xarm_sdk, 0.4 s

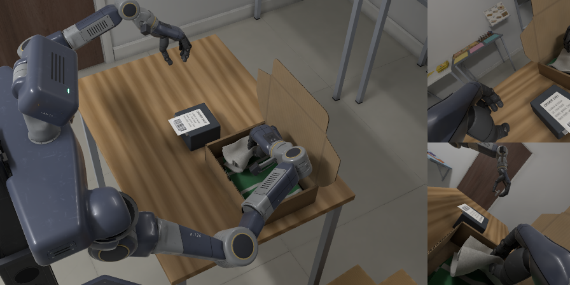R 599 32 113, 1 47 -88, 4 88 47, 5, tips 15 28 124, 23 48 125, 4 48 126, -13 47 122, -28 49 109. L 528 397 212, 4 -22 -98, -98 18 -8, 31, tips 15 -24 125, 21 -70 125, 4 -70 125, -12 -70 121, -27 -72 109. Base. Camera -40 -885 1380, 32 58 -75, 88 -48 0
right.set_servo_cartesian([598.8, 32.3, 113.4, 152.1, -0.3, 177.8])
right.set_gripper_position(42)
right.move_thumb(15.3, 28.2, 124.1)
right.move_index(23.1, 47.5, 124.8)
right.move_middle(4.3, 48.3, 126.5)
right.move_ring(-12.5, 47.1, 122.1)
right.move_little(-27.8, 49.1, 109.2)
left.set_servo_cartesian([528.1, 397.3, 211.8, -175.2, -11.8, -101.2])
left.set_gripper_position(270)
left.move_thumb(15.2, -24.2, 124.5)
left.move_index(21.1, -69.7, 125.4)
left.move_middle(4.0, -69.7, 125.3)
left.move_ring(-12.3, -69.9, 121.2)
left.move_little(-27.4, -72.0, 109.5)
base.move(0.0, 0.0, 0.0)

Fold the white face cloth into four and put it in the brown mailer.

right.set_servo_cartesian([597.3, -19.6, 93.5, 150.0, -0.4, 178.2])
right.set_gripper_position(0)
right.move_thumb(18.3, 55.6, 114.3)
right.move_index(19.4, 34.2, 119.0)
right.move_middle(5.0, 40.3, 121.8)
right.move_ring(-12.6, 47.8, 121.9)
right.move_little(-27.8, 49.8, 109.2)
left.set_servo_cartesian([528.2, 397.2, 211.6, -175.2, -11.8, -101.2])
left.move_thumb(15.2, -23.8, 124.3)
left.move_index(21.2, -69.8, 125.1)
left.move_middle(4.1, -70.3, 125.3)
left.move_ring(-12.3, -70.0, 121.2)
left.move_little(-27.4, -72.1, 109.1)
base.move(0.0, 0.2, 0.0)
